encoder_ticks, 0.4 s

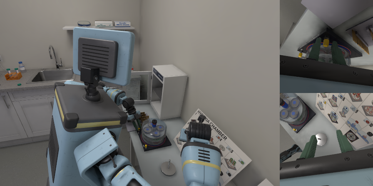R joints 127 84 -89 126 -78 68 3, 427 -314 292, 43 39 -81, 66 -75 -1, 50. L joints 82 54 -85 122 73 -54 -9, 407 128 45, 14 -50 -86, 97 26 1, 27. Torso joints 468. Base. Camera -72 -628 850, 47 74 -49, 85 -53 2
3494,3001,1030,3480,1162,2826,2078,50,2984,2664,1084,3435,2876,1439,1948,27,468,0,0,2048

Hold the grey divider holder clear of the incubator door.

3493,3001,1030,3481,1162,2825,2079,50,3004,2709,1110,3461,2927,1428,1936,22,468,0,0,2048
